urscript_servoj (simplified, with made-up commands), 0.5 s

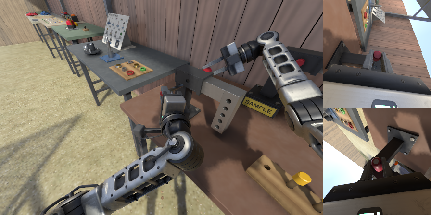R joints 68 32 -23 46 93 -96 -135, 607 -248 183, 19 83 -53, -53 -37 -76, 25. L joints 31 -6 -65 110 -54 -87 -41, 464 -53 181, 100 7 -3, 4 -10 99, 22. Torso joints 336. Base. Camera 124 -9 418, 76 -8 -65, -11 -99 0
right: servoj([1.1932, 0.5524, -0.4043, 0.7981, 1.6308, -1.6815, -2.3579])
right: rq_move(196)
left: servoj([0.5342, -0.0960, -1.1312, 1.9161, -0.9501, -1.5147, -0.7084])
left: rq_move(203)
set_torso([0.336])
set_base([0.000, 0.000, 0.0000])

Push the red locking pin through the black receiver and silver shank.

right: servoj([1.1927, 0.5529, -0.4038, 0.7997, 1.6315, -1.6815, -2.3570])
right: rq_move(219)
left: servoj([0.5205, -0.0670, -1.1229, 1.9346, -0.9417, -1.4335, -0.6062])
left: rq_move(255)
set_base([0.000, 0.000, -0.0001])
